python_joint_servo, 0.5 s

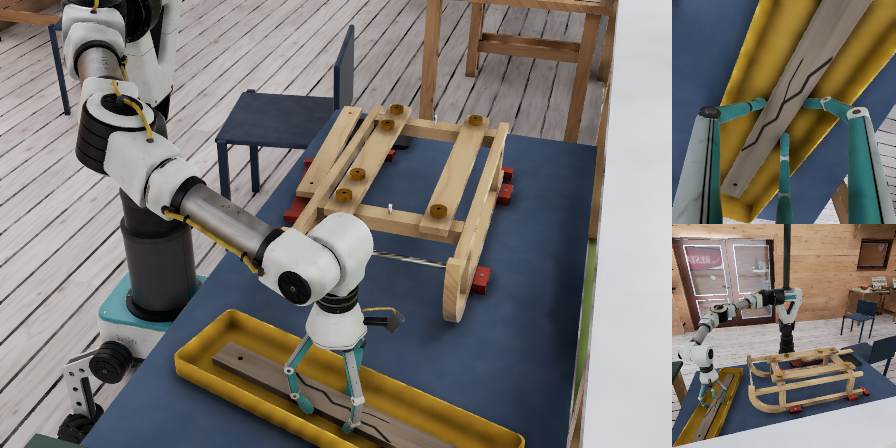R joints 87 63 -100 46 -81 75 -89, 590 -606 23, 0 0 -100, -32 -95 0, 65, tips 0 -38 202, 33 21 201, -33 21 201. Torso joints 292. Base. Camera 795 -1445 907, -20 82 -54, 97 24 1
arm.servo_j([1.512, 1.093, -1.741, 0.800, -1.412, 1.307, -1.551])
arm.gripper.move(0.065)
arm.move_thumb(0.000, -0.038, 0.202)
arm.move_index(0.033, 0.021, 0.201)
arm.move_middle(-0.033, 0.021, 0.201)
torso.move(0.292)
base.move(0.000, 0.000, 0.000)

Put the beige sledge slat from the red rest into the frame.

arm.servo_j([1.748, 1.212, -1.703, 1.024, -1.564, 1.463, -1.477])
arm.gripper.move(0.087)
arm.move_thumb(0.000, -0.050, 0.200)
arm.move_index(0.045, 0.025, 0.200)
arm.move_middle(-0.045, 0.026, 0.200)
